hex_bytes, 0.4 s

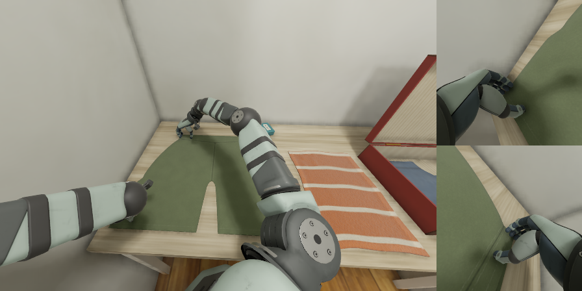R -174 498 601, -1 100 -1, -98 -1 19, 45, tips 12 10 104, 18 68 105, 3 68 105, -10 68 102. L -315 499 187, -1 100 1, 98 1 -21, 45, tips 13 -10 104, 18 -68 106, 3 -68 105, -10 -69 102. Base. Head -43 43. Camera 512, 0 68 73, 100 0 0

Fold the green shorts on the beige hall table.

7FE7C58008008008009927FC8248017FF7BF8018007C67FF8007B780180083E8008008008009E57FE7DF800800852801801847800800849800800800800800800
